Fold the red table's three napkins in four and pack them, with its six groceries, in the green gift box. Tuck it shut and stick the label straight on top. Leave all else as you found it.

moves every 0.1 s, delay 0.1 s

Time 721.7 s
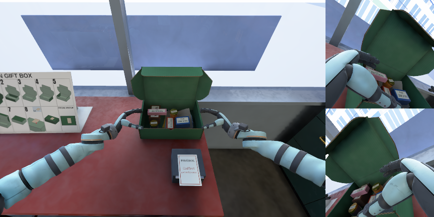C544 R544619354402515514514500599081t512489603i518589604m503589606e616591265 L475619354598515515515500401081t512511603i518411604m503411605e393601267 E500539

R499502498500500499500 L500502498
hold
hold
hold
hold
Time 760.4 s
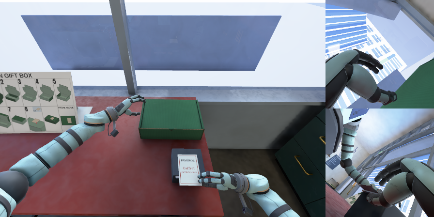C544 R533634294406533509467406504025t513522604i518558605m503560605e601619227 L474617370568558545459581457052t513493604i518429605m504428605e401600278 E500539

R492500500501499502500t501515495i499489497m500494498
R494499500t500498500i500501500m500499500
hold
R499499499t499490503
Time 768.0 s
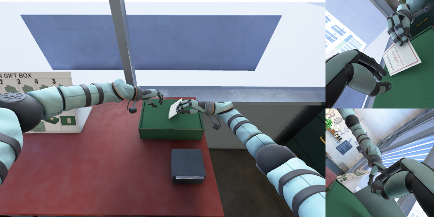C545 R518617364415553507448415505000t513537604i518544605m503544605e576594293 L493617375533593518419538455014t513474605i518448605m504448606e418559304 E500539

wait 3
R500498498
hold
hold
Lt503499500i500496501m500499500
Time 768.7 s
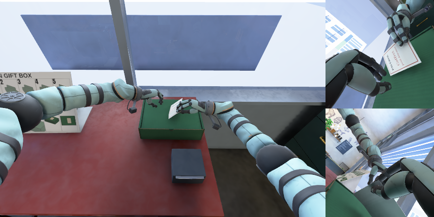C545 R518617364415553507447415505000t513537604i518544605m503544605e576594293 L493617375533593518419538455014t513474605i518448605m504448606e418559304 E500539

Lt523489497i501478501m500487503
Lt539474487i503452493m499460502
Lt540459474i504446484m500437490
Lt520452464i504452476m500442483
Lt499459467i502473480
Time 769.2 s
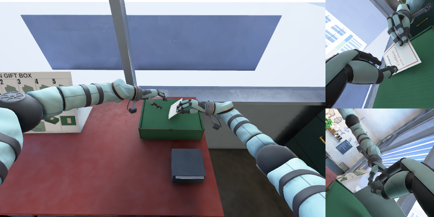C545 R518617364415553507447415505000t513537604i518544605m503544605e576594293 L493617375533593518419538455032t549454596i520407602m503413609e418559304 E500539

Lt492476480i501487488m501485489
Lt494492494i499499498m500497497
Lt498505504i495515513m500518510
Lt494517510i492543523m499560511
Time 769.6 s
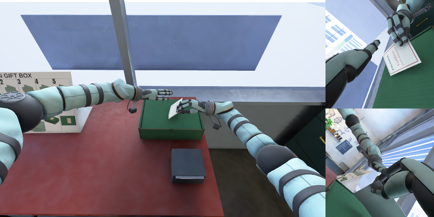C545 R518617364415553507447415505000t513537604i518544605m503544605e576594293 L493617375533593518419538455024t552416564i522382585m504377592e418559304 E500539

Lt485528510i493567519m501582483
Lt474536502i496559509m502566464
Lt474533494m502533459
Ri499490495 Lt481523493i501514498
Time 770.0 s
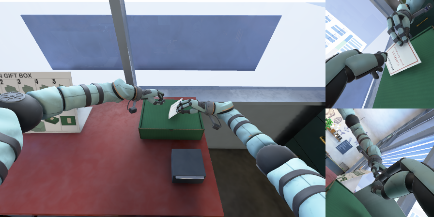C545 R518617364415553507447415505000t513537604i518544605m503544605e576594293 L493617375533593518419538455000t537439575i513441608m504456585e418559304 E500539

Rt500513494i499489495 Li500504499m500501492
Rt500512494i499490495 Lt495505499i500503499m500500497
R500498497501499500500t501513494i500488495 Lt498502499i501505498
R500498498502498500500 Li501504499
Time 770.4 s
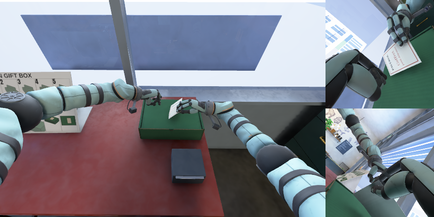C545 R518617364415553507447415505000t513536604i517544605m503544605e576594293 L493617375533593518419538455000t519462568i514455606m505463563e418559304 E500539

R499498498504497501500
R498499498505496501500 Li500501500
R498500498505496501500
Re471479515
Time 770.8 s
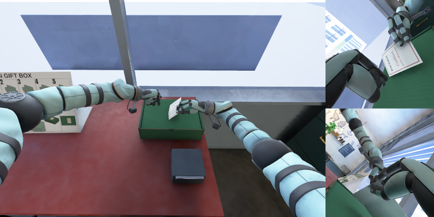C545 R518618364414551506448414498000t513535604i520543605m503544605e571591296 L493617375533593518419538455000t518463568i515459605m505463562e418559304 E500539

R499497497502499500500e480485508
R500496496e491493504
Rt501515494i496491495e498498501
hold
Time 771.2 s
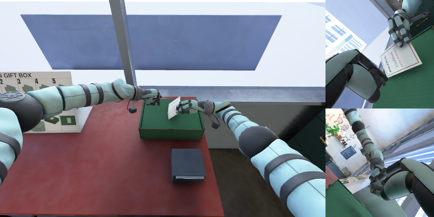C545 R518618364414551506449414494000t513535604i520543605m503544605e562584300 L493617375533593518419538455000t518463568i515460605m505463562e419559304 E500539

hold
hold
hold
hold
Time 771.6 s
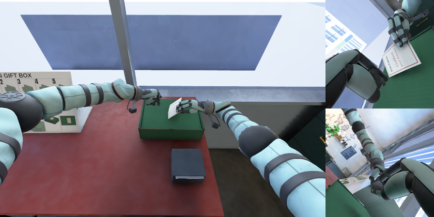C545 R518618364414551506449414494000t513536604i516544604m503544604e562584301 L493617375533593518419538455000t518463568i515460605m505463562e418559304 E500539

Re495497501
hold
Re491496503
R499497497
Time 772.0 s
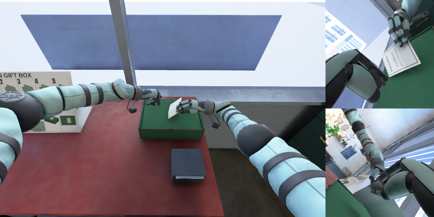C545 R518618364414551506449414494000t513536604i516544604m503544604e561583301 L493617375533593518419538455000t518463568i515460605m505463562e418559304 E500539

Re499500501
hold
hold
R500497496
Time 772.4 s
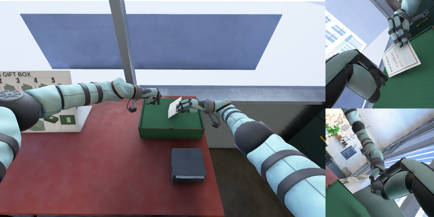C545 R518617364414551506449414494000t513536604i516544604m503544604e559581302 L493616375533593518419538455000t518463568i515460605m505463562e418558304 E500539

hold
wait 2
R499498497
R499498496500499500500e520515493
R499496495e529521489
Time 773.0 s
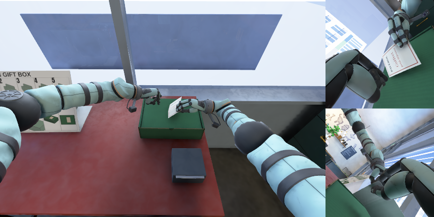C545 R518617364414551506449414494000t513536604i516544604m503544604e559581301 L493616375533593518419538455000t518463568i515460605m505463562e418558304 E500539

R500493493
R501490490
R500487488
R500485488
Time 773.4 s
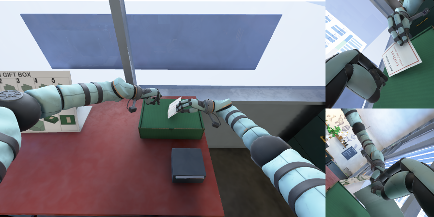C545 R518616362414551505449414494000t513536604i516544604m503544604e573591295 L493616375533593518419538455000t518463568i515460605m505463562e418558304 E500539

R500487489500501501500
R500491492
R499495495
hold
